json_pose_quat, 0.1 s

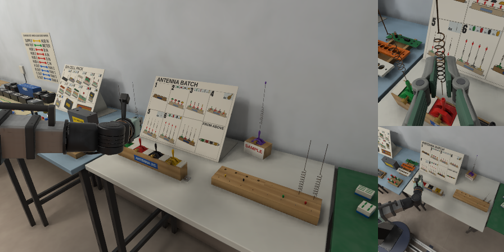R 231 623 173, -49 85 -20, 87 50 0, 9. Base. Camera 796 122 476, -51 76 -41, 83 55 -2
{"arm": {"position": [0.231, 0.623, 0.173], "rotation": [0.546, -0.390, -0.671, -0.316], "gripper": 0.009}, "base": [0.000, 0.000, 0.000]}

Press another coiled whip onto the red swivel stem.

{"arm": {"position": [0.230, 0.623, 0.170], "rotation": [0.546, -0.389, -0.672, -0.315], "gripper": 0.000}}
